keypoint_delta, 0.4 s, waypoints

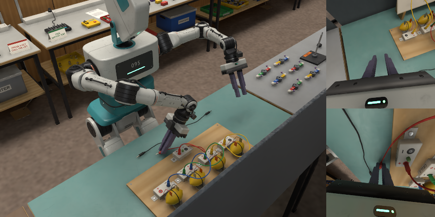R -25 1010 949, -45 86 -25, 48 -1 -88, 11. L 373 882 1207, 27 83 -50, -88 0 -47, 30. Base. Camera 1035, -1 63 78, 100 2 0

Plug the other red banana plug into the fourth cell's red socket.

R466368452574530542553530557 L500500500 B500500500
